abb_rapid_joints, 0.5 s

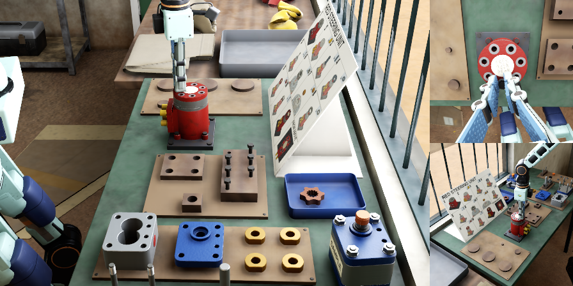R joints -12 25 -6 114 4 42 3, 462 59 968, -1 1 -100, 1 -100 -1, 12. Torso joints 401. Base. Camera 314 -1095 1527, 16 83 -53, 98 -21 -2
MoveAbsJ [-12.0,24.8,-5.5,114.0,4.5,41.8,2.9], vmax, fine, tool0;
g_MoveTo 11.8;
Set_torso [400.6];
Set_base [0.0,0.0,0.0];

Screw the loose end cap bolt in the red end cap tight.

MoveAbsJ [-23.2,25.7,-19.7,114.4,13.4,42.3,50.4], vmax, fine, tool0;
g_MoveTo 7.5;
Set_base [-0.1,0.1,0.0];
